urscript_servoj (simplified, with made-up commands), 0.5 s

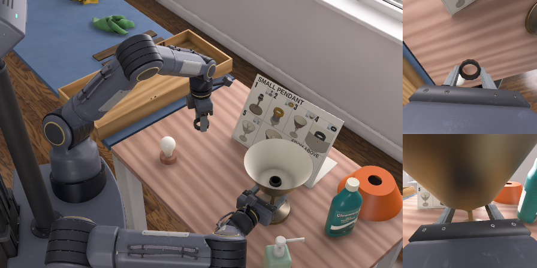R joints 15 84 23 88 134 54 -27, 632 42 103, 79 62 -3, 62 -79 0, 70. L joints -37 51 -72 101 37 54 140, 459 297 184, 0 0 -100, 5 -100 0, 48. Torso joints 503. Base. Camera 210 -896 1323, 15 70 -70, 98 -21 0
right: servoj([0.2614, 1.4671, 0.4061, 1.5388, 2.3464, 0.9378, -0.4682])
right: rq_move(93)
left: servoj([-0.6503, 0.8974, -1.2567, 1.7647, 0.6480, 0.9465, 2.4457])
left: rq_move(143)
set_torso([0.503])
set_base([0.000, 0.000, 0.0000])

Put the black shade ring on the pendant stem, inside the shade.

right: servoj([0.2621, 1.4654, 0.4060, 1.5385, 2.3463, 0.9350, -0.4658])
right: rq_move(245)
left: servoj([-0.7981, 0.9655, -1.2027, 1.4501, 0.5716, 1.2068, 2.5701])
left: rq_move(165)
set_base([0.000, 0.000, -0.0004])
